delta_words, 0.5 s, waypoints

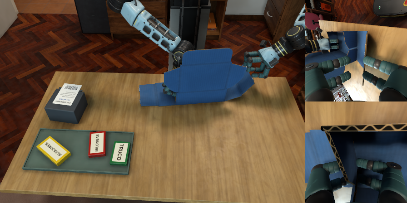R 81 807 803, -8 100 -1, 99 8 8, 0, tips 19 -7 107, 19 6 106, -19 6 106, -19 -8 107. L 362 710 830, -73 68 -6, 68 73 6, 22, tips 19 20 108, 19 -18 108, -19 -18 108, -19 22 109. Base. Camera 802, -2 73 69, 100 2 0

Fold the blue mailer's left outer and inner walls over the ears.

R down 9 away 2 tipaway 0t500503498i500496498m500497500r500505499 L left 50 up 26 near 9 tipaway 1 cw 1 tipright 3 open 15t500509503i500491502m500491503r500508503 B500500500
